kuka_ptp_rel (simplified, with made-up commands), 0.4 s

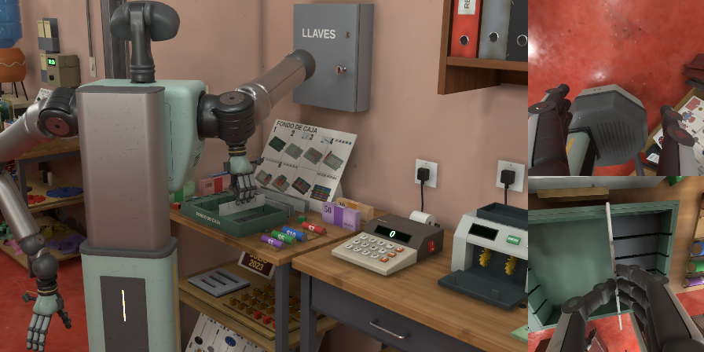R joints 112 28 -127 113 -65 13 -59, 449 -181 884, -11 -10 -99, -65 -75 14, 0, tips 0 -7 144, 23 7 146, 0 7 146, -23 7 146. L joints 33 62 -121 99 -5 -32 -88, 134 371 508, 0 0 -100, 97 -25 0, 126, tips 0 76 145, 23 -74 147, 0 -74 147, -23 -74 147. Torso joints 712. Base. Camera -1549 -560 1518, 95 14 -26, 15 -99 0

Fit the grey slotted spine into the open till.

R: PTP_REL {A1 -0.23, A2 0.05, A3 -0.09, A4 0.03, A5 0.11, A6 -0.28, A7 -0.01}
R: SET_ring({ring_x 0.0, ring_y -0.9, ring_z -1.2})
